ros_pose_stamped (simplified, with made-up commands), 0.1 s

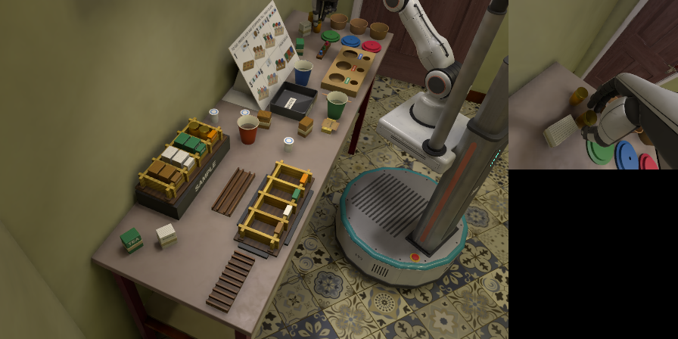R 821 -121 66, 0 0 -100, 41 -91 0, 45, tips 22 33 177, 33 100 178, 9 99 178, -14 57 94, -30 55 84. Base. Camera -486 1440 1188, 50 -44 -75, -65 -76 1
pose: {position: {x: 0.8212, y: -0.1213, z: 0.0659}, orientation: {x: 0.977, y: 0.211, z: 0.001, w: 0.002}}
gripper: {position: 0.0447}
thumb: {thumb_x: 0.0216, thumb_y: 0.0335, thumb_z: 0.1771}
index: {index_x: 0.0334, index_y: 0.0996, index_z: 0.1782}
middle: {middle_x: 0.0089, middle_y: 0.0994, middle_z: 0.1783}
ring: {ring_x: -0.0139, ring_y: 0.0573, ring_z: 0.0936}
little: {little_x: -0.0303, little_y: 0.0554, little_z: 0.0845}
base: {forward: 0.0000, left: 0.0000, turn_left: 0.000}

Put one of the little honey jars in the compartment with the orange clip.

pose: {position: {x: 0.8213, y: -0.1213, z: 0.0660}, orientation: {x: 0.977, y: 0.211, z: 0.001, w: 0.002}}
gripper: {position: 0.0295}
thumb: {thumb_x: 0.0216, thumb_y: 0.0408, thumb_z: 0.1772}
index: {index_x: 0.0334, index_y: 0.0894, index_z: 0.1782}
middle: {middle_x: 0.0089, middle_y: 0.0916, middle_z: 0.1783}
ring: {ring_x: -0.0140, ring_y: 0.0573, ring_z: 0.0937}
little: {little_x: -0.0299, little_y: 0.0553, little_z: 0.0837}
base: {forward: 0.0000, left: 0.0001, turn_left: 0.000}
